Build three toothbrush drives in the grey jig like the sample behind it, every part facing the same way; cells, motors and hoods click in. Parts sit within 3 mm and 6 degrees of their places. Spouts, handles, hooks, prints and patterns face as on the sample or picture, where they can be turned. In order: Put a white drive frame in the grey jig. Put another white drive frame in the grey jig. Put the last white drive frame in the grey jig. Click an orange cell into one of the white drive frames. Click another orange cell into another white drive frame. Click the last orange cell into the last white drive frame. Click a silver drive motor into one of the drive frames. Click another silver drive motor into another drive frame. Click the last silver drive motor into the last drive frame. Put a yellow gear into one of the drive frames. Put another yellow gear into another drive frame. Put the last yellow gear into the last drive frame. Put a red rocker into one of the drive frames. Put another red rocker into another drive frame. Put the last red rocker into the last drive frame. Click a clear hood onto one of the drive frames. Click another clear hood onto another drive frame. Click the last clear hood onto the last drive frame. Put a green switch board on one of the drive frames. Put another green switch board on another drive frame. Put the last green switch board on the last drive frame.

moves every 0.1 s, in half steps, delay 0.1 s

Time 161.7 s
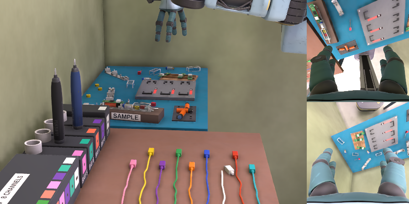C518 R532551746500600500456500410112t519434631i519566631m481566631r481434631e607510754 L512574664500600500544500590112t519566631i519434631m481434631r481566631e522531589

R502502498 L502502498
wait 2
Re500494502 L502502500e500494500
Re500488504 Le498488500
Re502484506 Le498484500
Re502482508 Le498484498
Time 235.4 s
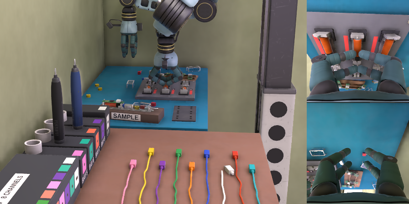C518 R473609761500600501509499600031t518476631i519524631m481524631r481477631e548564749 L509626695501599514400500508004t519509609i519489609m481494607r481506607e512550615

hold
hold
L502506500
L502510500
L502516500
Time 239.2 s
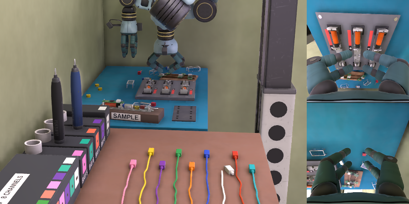C518 R473609761500600501509499600031t518476631i519524631m481524631r481477631e548564749 L509614696502599514400501508020t519518609i519482609m481482609r481518609e510548613

Lt500535521i500463521m500463521r500537521
Lt500539512i500463514m500463514r500537514
Lt500525504i500470505m500470505r500530505
Lt500512500i500484500r500516500
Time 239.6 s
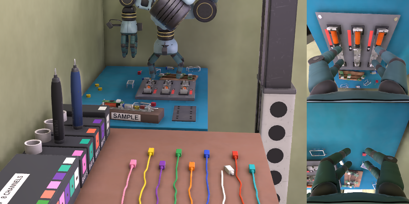C518 R473609761500600501509499600031t518476631i519524631m481524631r481477631e548564749 L509614696502599514400501508086t519553632i519450631m481450631r481550631e510548613

Lt500505499
hold
Lt500495500i500505500m500506500r500495500
L498494494500498500500t500487501i500511500m500512500r500489500
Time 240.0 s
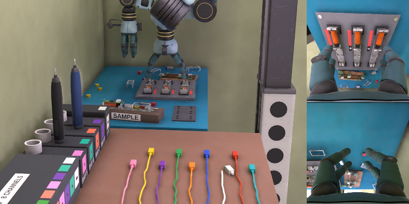C518 R473609761500600501509499600031t518476631i519524631m481524631r481477631e548564749 L509614696502599514400501508112t519565631i519435631m481434631r481565631e510548613

L487482487500496500500t500488500i500511499r500489499
L466468463498490500500t500489499i500510499m500510499r500490499
L443460438498484500500t500490499i500511499m500510499r500489499
L418464409498478500500t500488500i500512500m500511500r500488500e491454424
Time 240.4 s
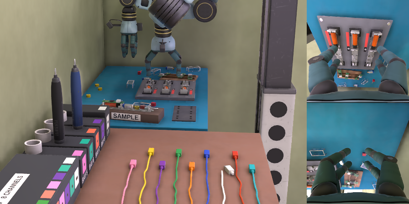C518 R473609761500600501509499600031t518476631i519524631m481524631r481477631e548564749 L505610692501599513400501504086t519550631i519448631m481447631r481552631e509546610

L397474390498474500500t500487500i500513500m500512500r500487500
L387484379496470500500t500487500i500513500m500512500r500487500
L383490375496470500500t500488500i500512500m500512500r500488500
L383496375496468500500t500488500i500512500m500512500r500488500
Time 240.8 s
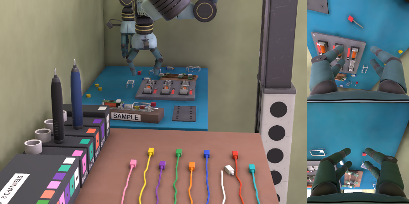C518 R473609761500600501509499600031t518476631i519524631m481524631r481477631e548564749 L487606673500599512401501488055t519534631i519463631m481461631r481537631e509538596

L383500373496468500500t500488500i500512500m500512500r500488500
L385504373496468500500t500495500i500512500m500512500r500488500
L385508373496470502500t500495500i500505500m500511500r500495500
L385512373496470502500i500505500m500506500r500495500
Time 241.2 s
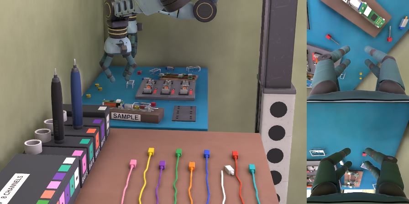C518 R473609761500600501509499600031t518476631i519524631m481524631r481477631e548564749 L464606648498599510405501467029t519522631i519477631m481477631r481523631e511530585

L387520377496470502500t500498499m500502499
L399536388498472500500t500495499i500509498m500507498r500491498
L416552407498476500500t500499500i500502499m500503499r500498499
L443566438t500496499i500506498m500507498r500494498
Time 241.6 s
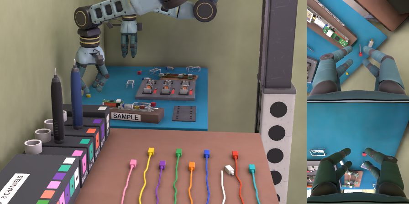C518 R473609761500600501509499600031t518476631i519524631m481524631r481477631e548564749 L447610629497600509412501453020t519518630i519482630m481482630r481518630e510529586

L469570465496492502500t500502501i500498501m500498501r500502501
L489556486
L500538496
hold
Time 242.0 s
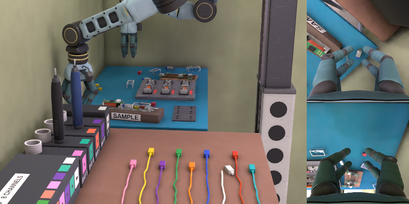C518 R473609761500600501509499600031t518476631i519524631m481524631r481477631e548564749 L441620623496600508414501449021t519519631i519481631m481482631r481518631e507533592

L502510502
hold
hold
L502502502
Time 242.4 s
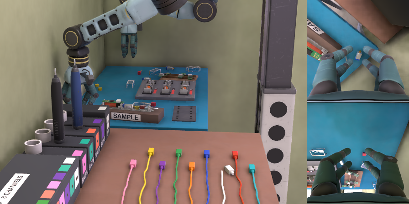C518 R473609761500600501509499600031t518476631i519524631m481524631r481477631e548564749 L441622623496600507414500449023t519519631i519481631m481481631r481519631e507534594

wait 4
L502500500
hold
hold
L500508502
L498518502
L496530500502498502500
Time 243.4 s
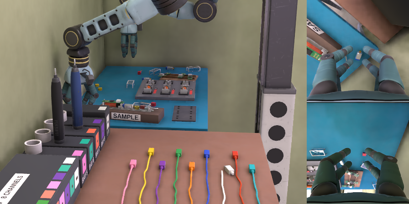C518 R473609761500600501509499600031t518476631i519524631m481524631r481477631e548564749 L441622623496600507414500449023t519519631i519481631m481481631r481519631e507534594

L496538500
L498534500
L500524500500500500500
L502512500
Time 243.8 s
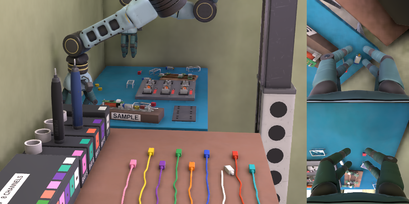C518 R473609761500600501509499600031t518476631i519524631m481524631r481477631e548564749 L440628623495600508415500448023t519519631i519481631m481481631r481519631e506537599

hold
hold
Lt500495500i500505500m500505500r500495500
hold
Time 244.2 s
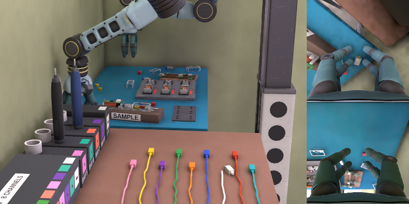C518 R473609761500600501509499600031t518476631i519524631m481524631r481477631e548564749 L440629623495600508414500448023t519519631i519481631m481481631r481519631e506537599

Lt500494500i500505500m500505500r500495500
Lt500494500i500505500m500505500r500495500
Lt500494500i500505500m500505500r500495500
Lt500494500i500505500m500500499r500500499
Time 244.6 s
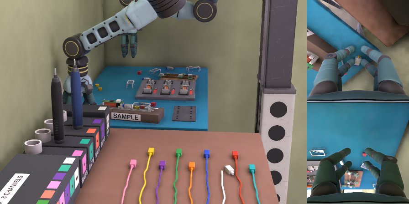C518 R473609761500600501509499600031t518476631i519524631m481524631r481477631e548564749 L440629623495600508414500448010t519513632i519487631m481486631r481514631e506537599

Lt500494499i500505500m500500499r500500499
Lt500494499i500505500
Lt500495500i500505500
Lt500498499i500503499m500503499r500497499
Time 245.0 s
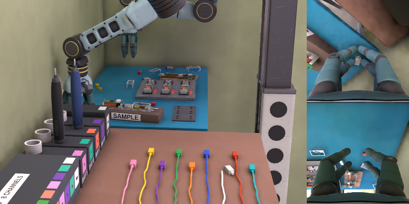C518 R473609761500600501509499600031t518476631i519524631m481524631r481477631e548564749 L440629623496600508414500448000t519507631i519492631m481486631r481514631e506537599

Lt500496497i500507496m500508497r500492497
hold
Lt500495498i500507497m500508498r500492498
Li500507497r500492498
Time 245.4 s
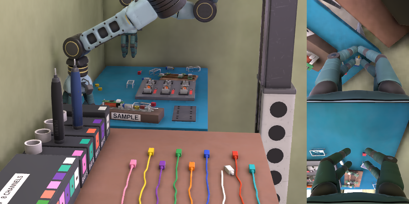C518 R473609761500600501509499600031t518476631i519524631m481524631r481477631e548564749 L440629623495600508414500448000t519506630i519493630m481487631r481513631e506537599

hold
hold
L504494506
L509480516
L522448541t500498500i500504499m500504499r500496499
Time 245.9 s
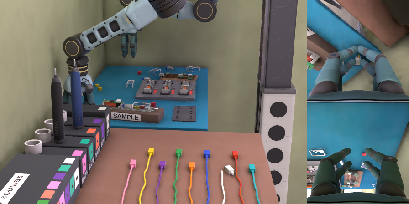C518 R473609761500600501509499600031t518476631i519524631m481524631r481477631e548564749 L440628623495600508415500448000t519506630i519493630m481489630r481511630e506537599

L537420567t500498500
L552406600t500497499
L565414621i500505498m500501500r500499500
L567450629e488494510
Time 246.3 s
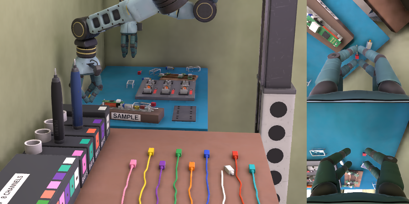C518 R473609761500600501509499600031t518476631i519524631m481524631r481477631e548564749 L446615636495600508415499448000t519506631i519493631m481492630r481508630e508533592

L565494623
L550536598
L537564569
L522576537
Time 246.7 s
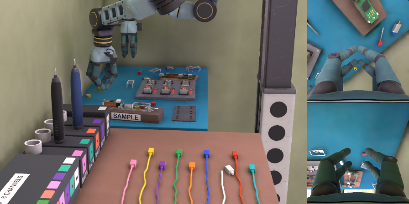C518 R473609761500600501509499600031t518476631i519524631m481524631r481477631e548564749 L457616657495600507415500448000t519506631i519493631m481493630r481508630e506536598

L511574516
L504556504
L502536500
L502522500
